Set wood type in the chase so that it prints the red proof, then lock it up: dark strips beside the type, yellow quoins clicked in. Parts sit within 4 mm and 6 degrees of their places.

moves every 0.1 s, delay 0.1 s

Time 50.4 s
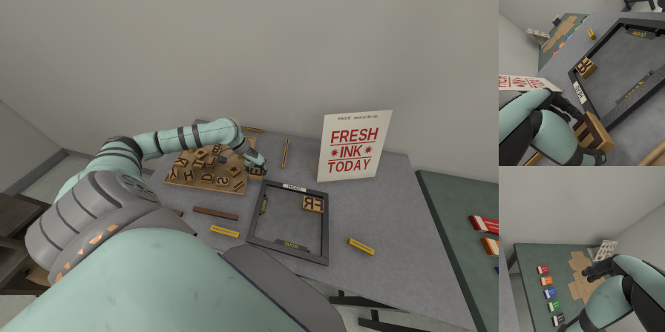C551 R620501266500600500597500525081t513490603i518589604m503590605e604487192 L506626343499600500401499516029t513488604i512431605m505462553e415579327 E535550

L517501490500481499500t500483497e507515496
L516501490500481500500e510515497
L516500489500481500500
L516501489500481500500
L516501490501481500500
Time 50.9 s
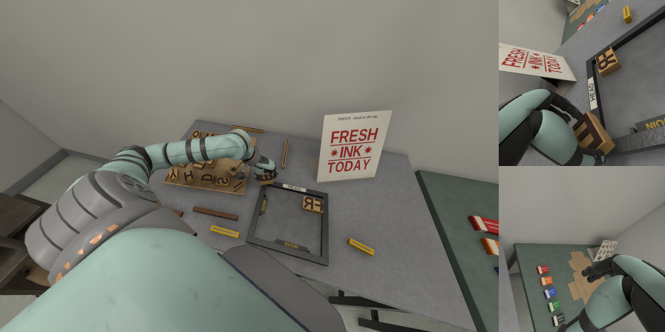C551 R620501266500600500597500525081t513490603i518589604m503590605e604487192 L515627338499600500402499481029t512488604i513431605m505462553e419586325 E535550

L516501489500481500500
L516501489500481499500
L516502490500481500500
L516501489500482500500
L516501489500482500500
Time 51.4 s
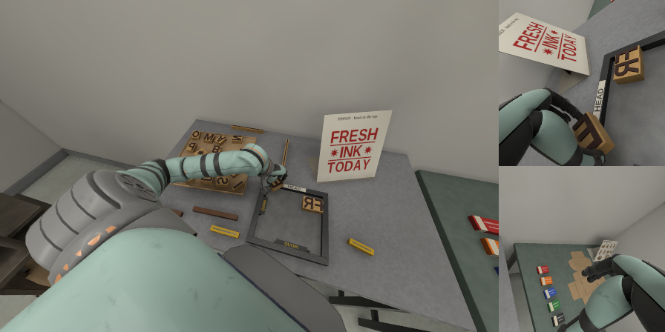C551 R620501266500600500597500525081t513490603i518589604m503590605e604487192 L525629333499600499415499447029t512488604i513431605m505462553e430597323 E535550

L516501490501481500500
L516501489501481500500
L516501489500481500500
L516502489500481500500
L516501490500481500500
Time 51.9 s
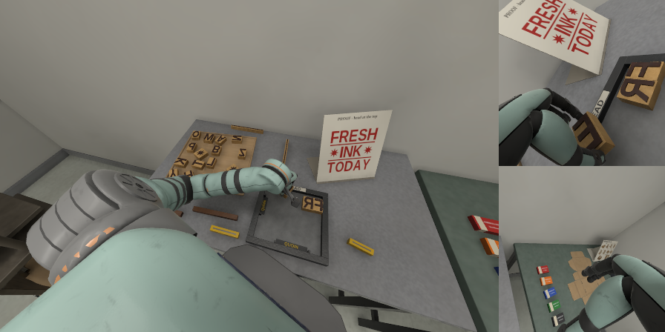C551 R620501266500600500597500525081t513490603i518589604m503590605e604487192 L533630328500600499436499423029t512488604i513431605m505462553e447609316 E535550

L515501490500482500500
L515502490501483500500
L513501491501484500500
L509500493500488500500
L505500496500493500500
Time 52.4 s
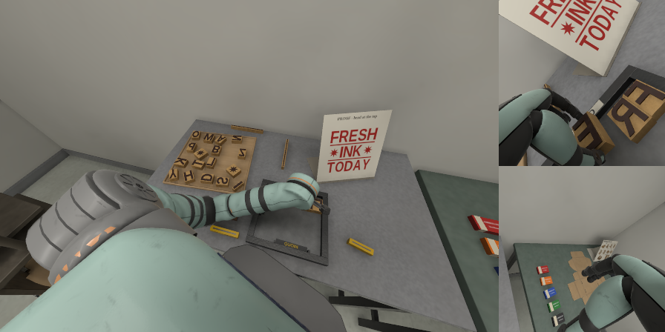C551 R620502266500600500597500525081t513490603i518589604m503590605e604487192 L542632322500600499468499405029t512488604i513431605m505462553e464617302 E535550

L501499498
hold
hold
L499499500
L499500500
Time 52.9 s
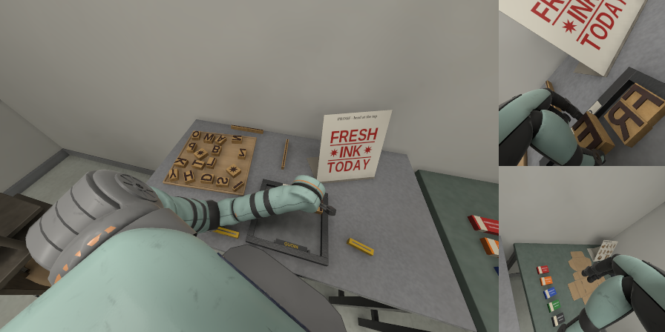C551 R620502266500600500597500525081t513490603i518589604m503590605e604487192 L543632322500600500472499404029t512488604i513431605m505462553e468618298 E535550

L499505500501499499500
L500511500
L500514499
L499514499
L498511500
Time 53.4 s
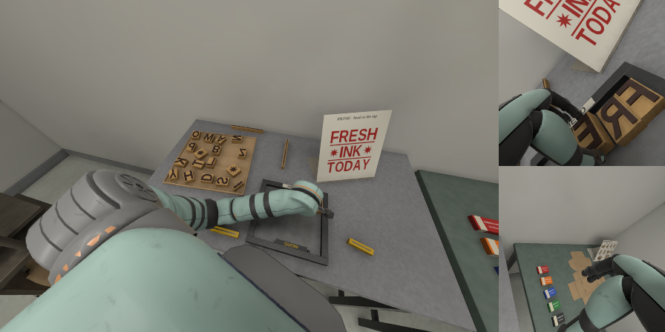C551 R620502266500600500597500525081t513490603i518589604m503590605e604487192 L543637322500600500473500404029t512488604i513431605m505462553e466618300 E535550

L499506500
L501502499
L503499498
L502499498e503499504
Lt503483497
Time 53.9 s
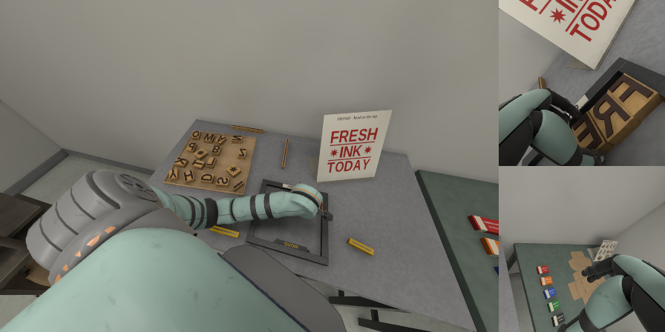C551 R620501266500600500597500525081t513490603i518589604m503590605e604487192 L544640321500600500473500404029t511488604i513431605m505462553e466618300 E535550

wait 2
Lt501487498i501514498
Lt500496500i500505500
Lt499500500i500499500
Lt500501500i500499500
Lt500502500i500498500
Lt500502500i500498500
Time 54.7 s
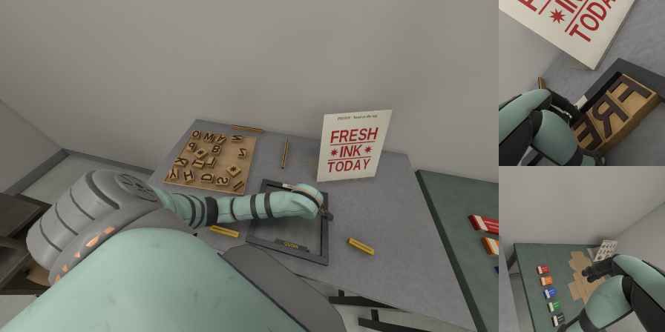C551 R620501266500600500597500525081t513490603i518589604m503590605e604487192 L544640321500600500473500404033t512491604i512428605m505462553e466617301 E535550

Lt500504500i500496500
Lt500504500i500498500m500501502
Lm500501505
Lt501501500
L499498500i500501500m500500505
L499495500m500500505
L499490500
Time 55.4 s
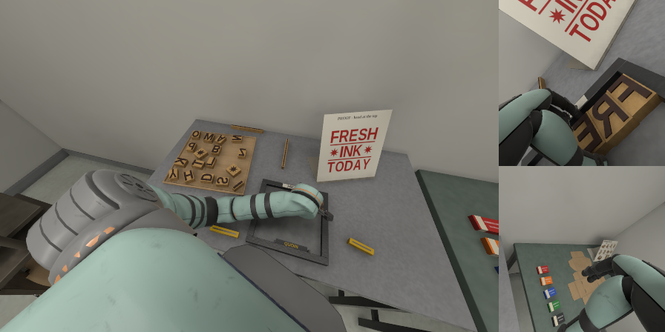C551 R620501266500600500597500525081t513490603i518589604m503590605e604487192 L544640321500600500473500404037t512494604i512426605m505463557e466617301 E535550

L498484500500501500500
L497480500500503500500m500500501
L495481500500507500500
L493486502500512500500
L490491503500516500500e479491524
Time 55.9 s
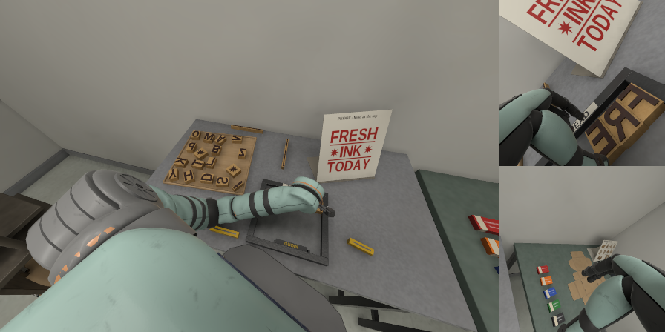C551 R620501266500600500597500525081t513490603i518589604m503590605e604487192 L543632321500600500467500405037t513494604i512427605m505463562e466617301 E535550

L488495503500518500500
L487496503500519500500
L488496504500519500500
L488496503500519500500
L488496503499519500500
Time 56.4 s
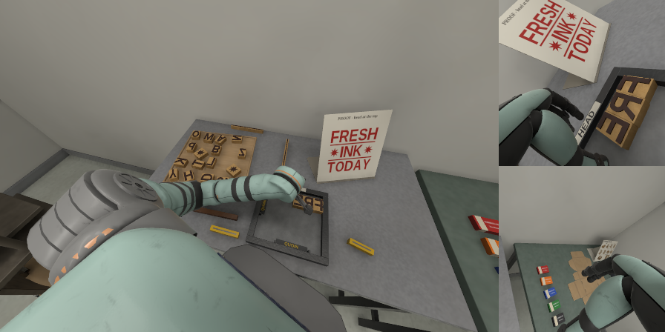C551 R620501266500600500597500525081t513490603i518589604m503590605e604487192 L539630323500600501440501420037t513494604i512427605m505463562e453611313 E535550

L489496503499519500500
L488496503500519499500
L486496504500519499500
L482497505499518500500
L473499508499516500500
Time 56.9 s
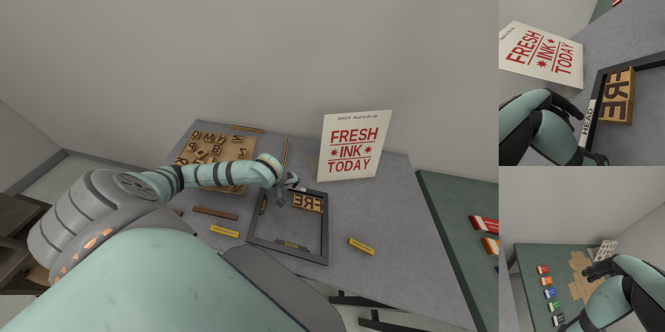C551 R620501266500600500597500525081t513490603i518589604m503590605e604487192 L532628325501600500416501446037t513494604i512427605m505463562e439601322 E535550

L463500511500515500500
L454502513500514500500
L449503515500513500500
L447503515500513500500
L447503515500513501500
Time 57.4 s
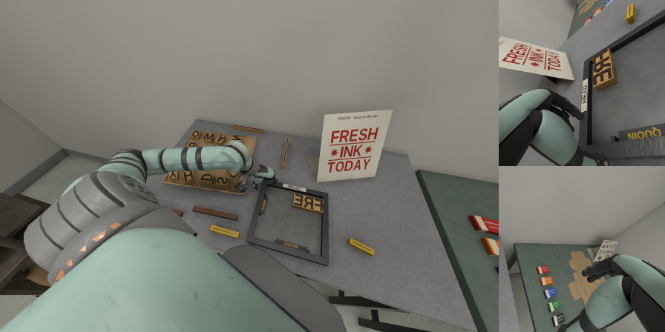C552 R620501266500600500597500525081t513490603i518589604m503590605e604487192 L511629332501600500403501476037t513494604i512427605m505463562e414585322 E535550

L448503516500512501500
L449503516500512500500
L452502515500512500500e481463489
L456502513500511500500e487476489
L467501509500508500500e491486491
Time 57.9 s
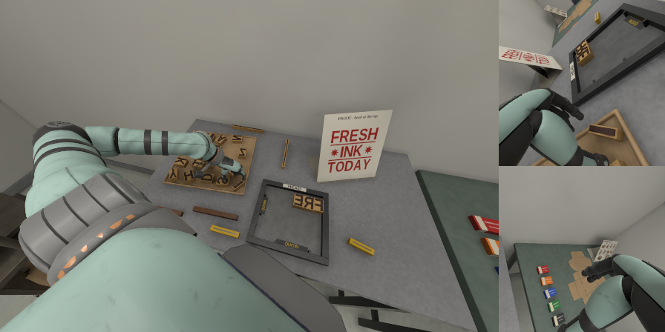C552 R620501266500600500597500525081t513490603i518589604m503590605e604487192 L482631341501600499400501499037t513494604i512427605m505463562e397559317 E535550

L480500505500505500500
L491499501
hold
hold
L500505498501501501500
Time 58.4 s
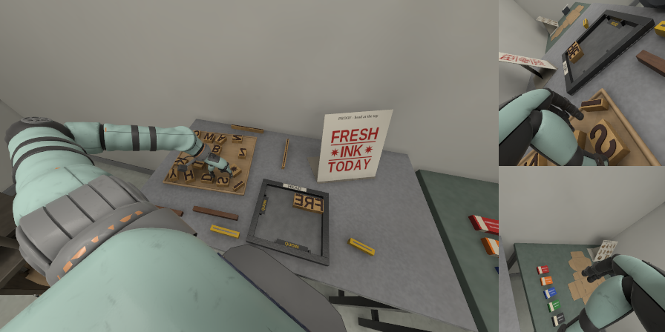C552 R620501266500600500597500525081t513490603i518589604m503590605e604487192 L472632344501600499400501507037t513494604i512427605m505463562e394555314 E535550

L500512497
L500513498501501501500
L500512498
L500509499
L500505499
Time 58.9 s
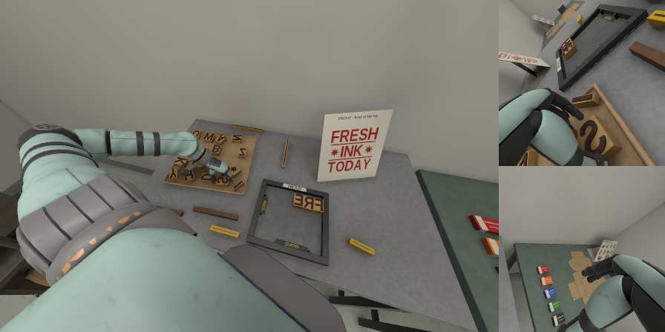C552 R620501266500600500597500525081t513490603i518589604m503590605e604487192 L472637344499600500400499509037t513494604i512427605m505463562e395560314 E535550

L500502498
hold
L500498499
hold
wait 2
Lt500495500i500504500
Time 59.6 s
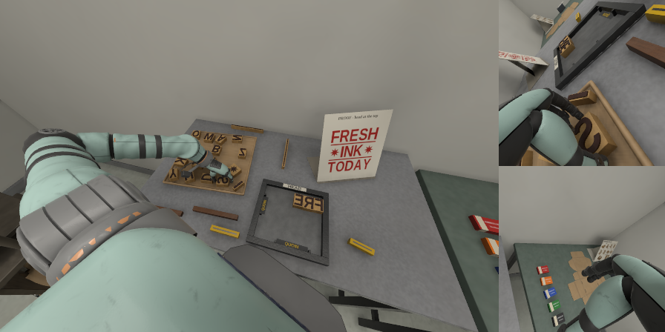C552 R620501266500600500597500525081t513490603i518589604m503590605e604487192 L472640344499600500400499509037t513494604i512427605m505463562e395562314 E535550

hold
Lt500495500i500505500
Lt500496500i500505500
Lt500497500i501503500
Lt500491499i501509499m500500498
Lt501484498i502515498m500500497
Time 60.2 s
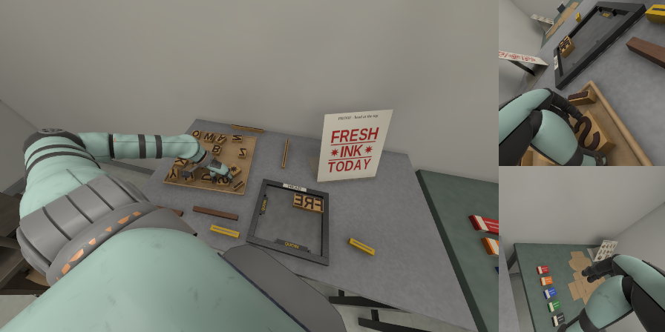C552 R620501266500600500597500525081t513490603i518589604m503590605e604487192 L472640344499600500400499509031t513490604i513431605m505463562e395562314 E535550

Lt501483498i501516498
L500496499t501482497i501517497m500500497
L500493499
L500487498m500500497
L500479498
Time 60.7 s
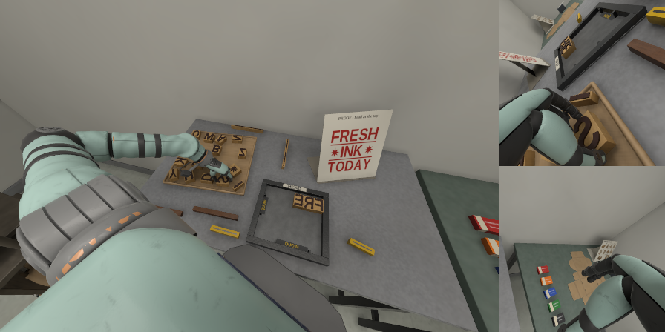C552 R620501266500600500597500525081t513490603i518589604m503590605e604487192 L472638344499600500400499508029t513489604i512432605m505463558e395561314 E535550

L505476497500498500500
L515478494500497500500m500500498
L527484491500495500500
L538491488500493500500
L545495485500492499500m500499498
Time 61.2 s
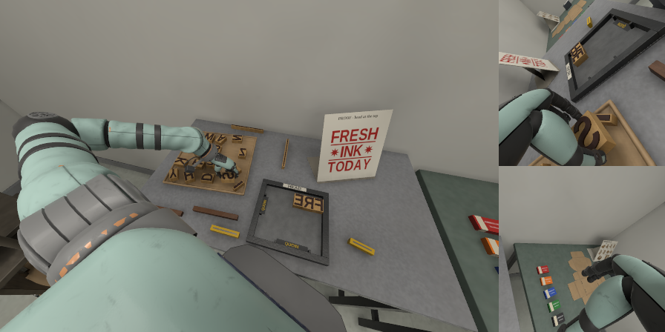C552 R620501266500600500597500525081t513490603i518589604m503590605e604487192 L479629342499600501400499504029t513489604i512432605m505463555e396554317 E535550

L549496483500491499500
L550496483500489499500e528545513
L548496485500489499500e532546511
L542497486500488499500e534541508
L533499488500486500500e531535504
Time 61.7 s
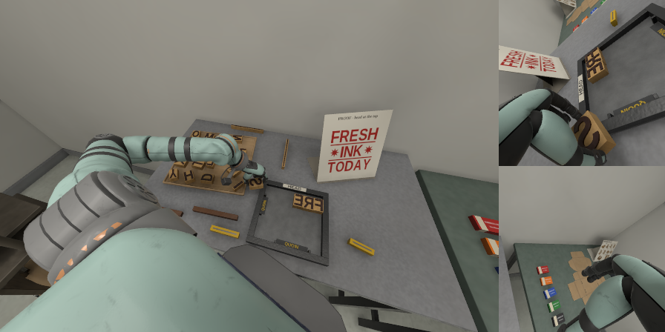C552 R620501266500600500597500525081t513490603i518589604m503590605e604487192 L505627333499600500401499486029t513489604i512432605m505462553e410575324 E535550

L525499490500485500500
L517500493500483499500
L513501495500482499500
L512501495500482500500
L512501495500482500500
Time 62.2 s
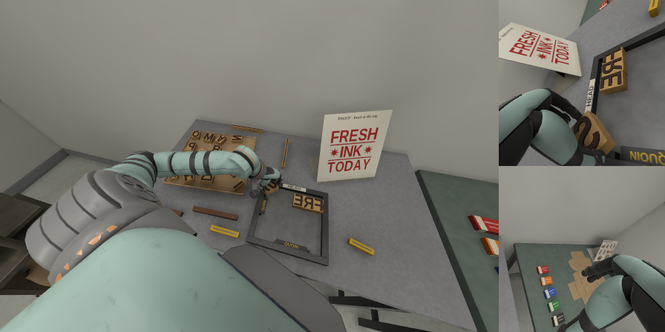C551 R620501266500600500597500525081t513490603i518589604m503590605e604487192 L519628329500600500411500454029t513489604i512432605m505462553e423591324 E535550

L512501495500481500500
L512501495500481500500
L512502495501482500500
L512502495501482500500
L512501495500482500500
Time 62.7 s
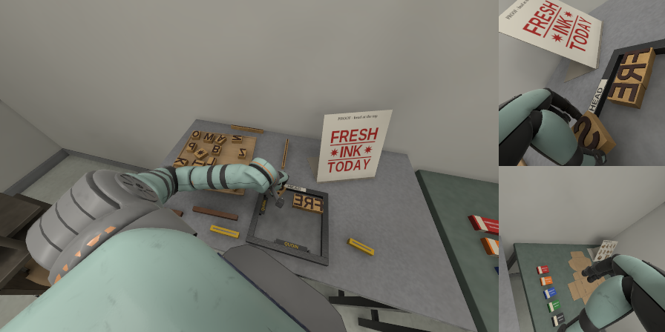C551 R620501266500600500597500525081t513490603i518589604m503590605e604487192 L526630327499600500433500426029t513489604i512432605m505462553e436603320 E535550

L512501495500482500500
L512501495501482500500
L511501495501483500500
L511501496500484500500
L509501496500486500500
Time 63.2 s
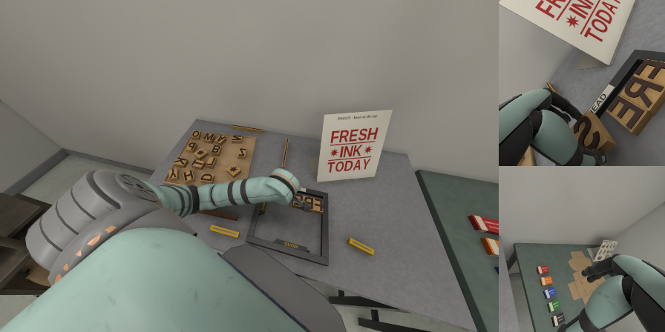C551 R620501266500600500597500525081t513490603i518589604m503590605e604487192 L532631325499600500461500408029t513489604i512432605m505462553e452613310 E535550

L505500497501491500500
L502499498501495499500
hold
L498499500500500500500
hold
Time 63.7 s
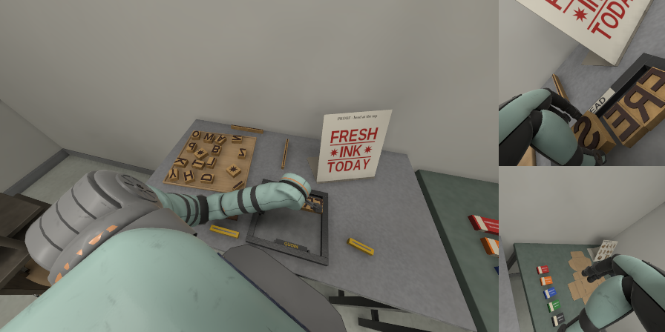C551 R620501266500600500597500525081t513490603i518589604m503590605e604487192 L535632324500600500473500404029t513489604i512432605m505462553e459617303 E535550

hold
hold
hold
L499499500
L498499500
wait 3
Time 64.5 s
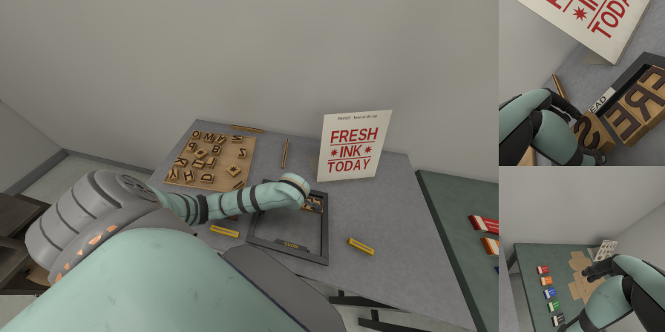C551 R620501266500600500597500525081t513490603i518589604m503590605e604487192 L535632324500600500473500404029t513489604i512432605m505462553e459617303 E535550

L499505500500501500500
L499511500500502500500
L499514500e492495510
L499514500
L499510500
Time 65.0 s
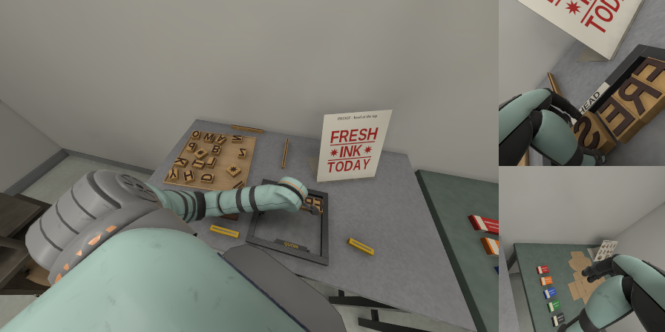C551 R620501266500600500597500525081t513490603i518589604m503590605e604487192 L535636324500600500471500404029t513489604i512432605m505462553e457616305 E535550

L499506500
L501502499
L503500498
L502499498
hold
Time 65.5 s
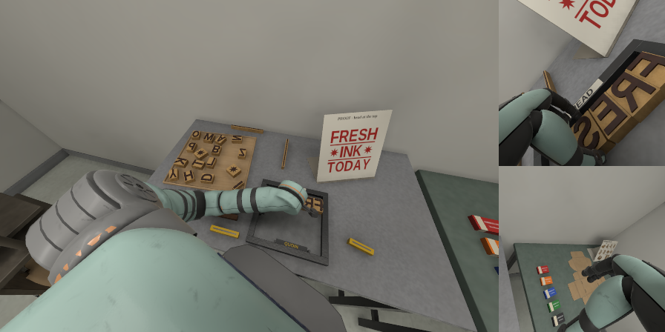C551 R620501266500600500597500525081t513490603i518589604m503590605e604487192 L536640324500600500471500404029t512489604i512432605m505462553e456615306 E535550

hold
Lt500487499i502513499
Lt500496500i501505500
Lt500501500i500499500
Lt500501500i499499500
Lt500501500i499498500
Lt500502500i500498500
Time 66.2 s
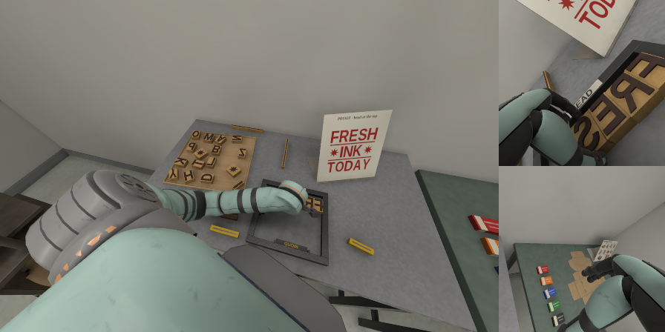C551 R620501266500600500597500525081t513490603i518589604m503590605e604487192 L536640324500600500471500404032t512491604i512430605m505462553e456615306 E535550

Lt500504500i500496500
Li500497500
Li500499500m500501504
Li501500500m500502506
L500498500m500501506
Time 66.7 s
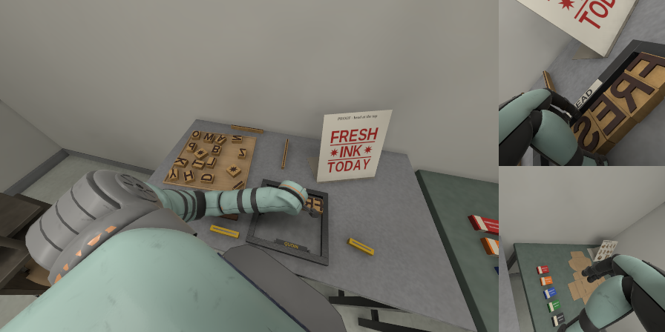C551 R620501266500600500597500525081t513490603i518589604m503590605e604487192 L536640324500600500471500404037t512494604i512426605m505463554e456615306 E535550

L500495500m500500505
L499491499m500499504
L497484499500499500500
L496479500500498501500
L492480502501495503500
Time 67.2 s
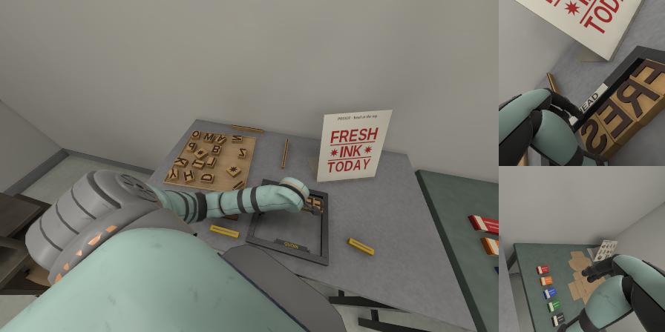C551 R620501266500600500597500525081t513490603i518589604m503590605e604487192 L535635324500600500472500404038t512495604i513427605m505463562e458616305 E535550

L486484503501491504500e511508482
L480488505501487506500e511509476
L476491506502485508500
L475492506502484509500
L474493506501484509500
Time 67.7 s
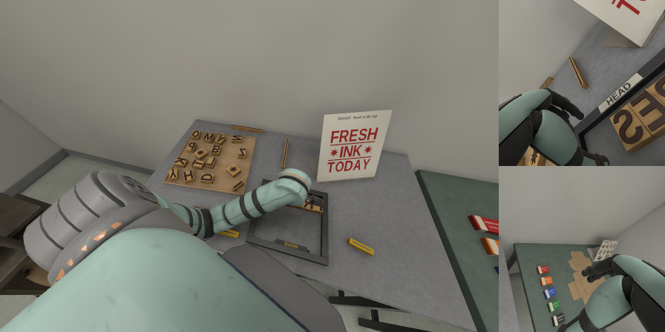C551 R620501266500600500597500525081t513490603i518589604m503590605e604487192 L526628327489599501492500400038t512495604i513427605m505463562e464621293 E535550

L471495507500485508500e514504470
L467496509500487507500e507503477
L460498511500490506500e494503486
L454501512500493505500e483504490
L451502513500495503500e477504492
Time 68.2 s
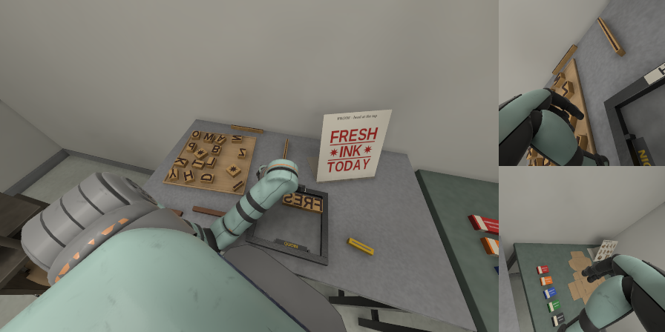C551 R620501266500600500597500525081t513490603i518589604m503590605e604487192 L507627332477597496516499401038t512495604i513427605m505463562e467623279 E535550

L449502513500496503500
L450502513500496503500
L450503513500495503500
L450503513500495502500e462498504
L450502513500496502500e459495505
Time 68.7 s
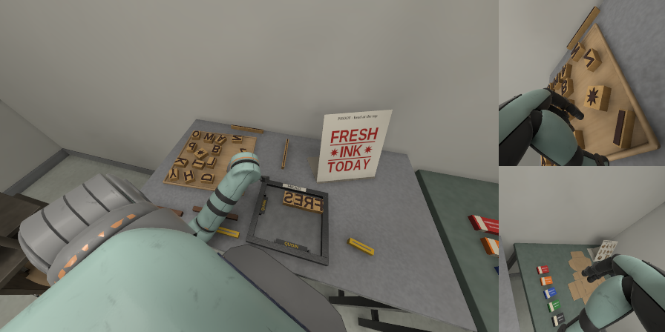C551 R620501266500600500597500525081t513490603i518589604m503590605e604487192 L480629339473596493525499403038t512495604i513427605m505463562e452624277 E535550

L450501513500496503500e461493504
L450502513500496503500
L450502513500496502500
L451502513500496502500e460486502
L453502512499496502500e462484502
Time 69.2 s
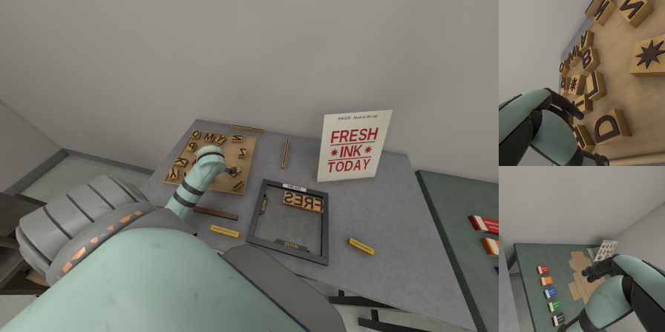C551 R620501266500600500597500525081t513490603i518589604m503590605e604487192 L455630346471595490531500405038t512495604i513427605m505463562e430620278 E535550

L458501510499496502500e467484501
L470500507e477487500
L482500504501499501500
L491499502501499501500
hold
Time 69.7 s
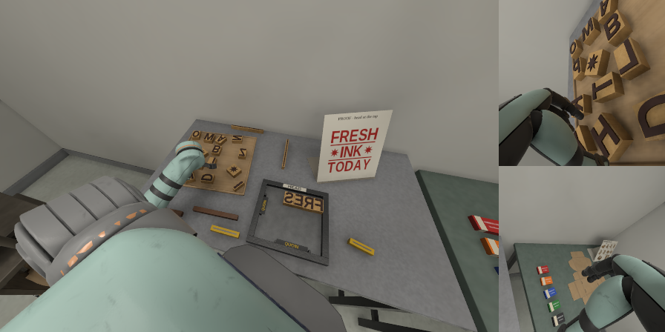C551 R620501266500600500597500525081t513490603i518589604m503590605e605487192 L436632351469594488536500407038t512495604i513427605m505463562e415613279 E535550

hold
hold
hold
hold
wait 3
L500505498
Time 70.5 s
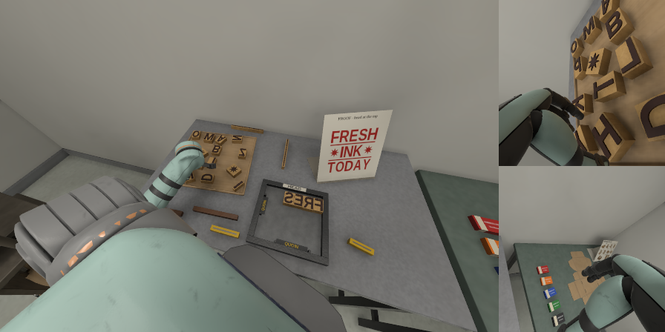C551 R620501266500600500597500525081t513490603i518589604m503590605e604487192 L436632351468594488537500407038t512495604i513427605m505463562e415613279 E535550

L500512498499500500500
L500514499
L500513499
L499509499
L500505499
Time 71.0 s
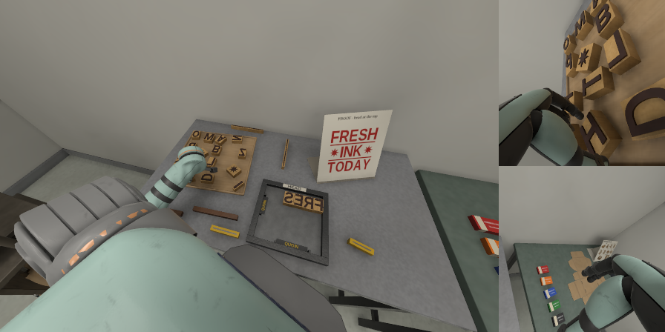C551 R620501266500600500597500525081t513490603i518589604m503590605e604487192 L436638351468594487537499407038t512495604i513427605m505463562e413612278 E535550

L500501500
hold
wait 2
Lt500495500i500505500
hold
L500499499i500505500
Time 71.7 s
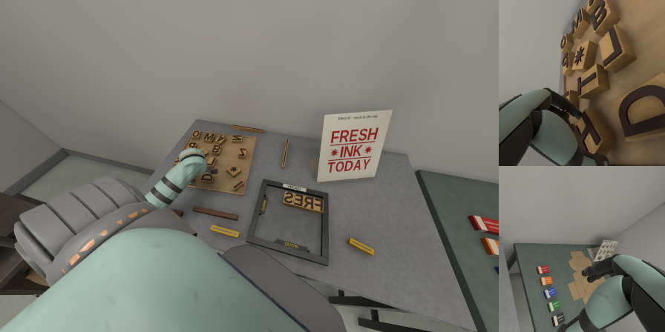C551 R620501266500600500597500525081t513490603i518589604m503590605e604487192 L436640351468594487537499407034t512493604i513429605m505463562e413612278 E535550

Lt500496500i500505500
Lt500497500i500504500
Lt501491499i501509499m500500498
Lt501484498i501515498m500500497
Lt501484498i501516498
L499496499t501482497i501518497m500500497
L499493499i502518497
L500487499m500500497e502501503
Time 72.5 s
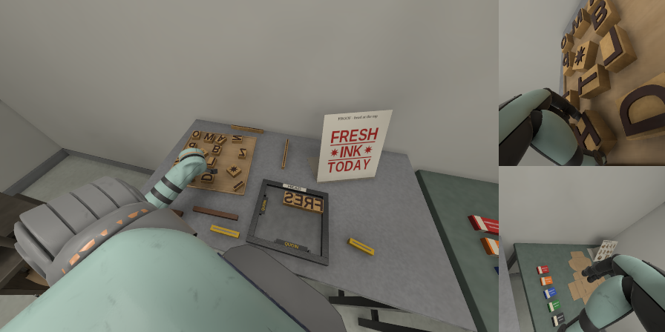C551 R620501266500600500597500525081t513490603i518589604m503590605e604487192 L436639351468594487537499407029t513490604i512433605m505463558e413612277 E535550

L501479499t501483498e506503504
L507476498e515508505
L517478495500501500500m500500498
L530484491500502501500
L542490488500503501500
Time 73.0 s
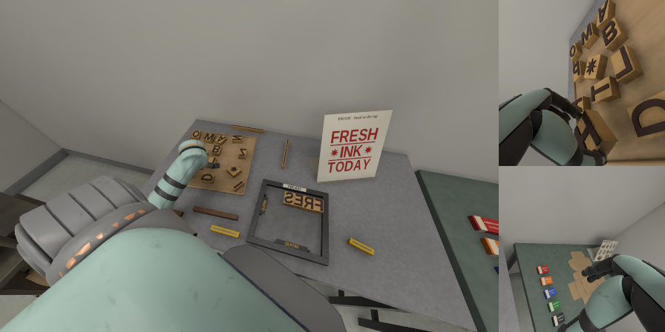C551 R620501266500600500597500525081t513490603i518589604m503590605e605487192 L441629349468594487536500407029t512490604i513433605m505463555e419615279 E535550

L549494486500503500500m500499498
L552496486500503500500
L553497485500503500500
L552497485500503500500
L552497485500504500500
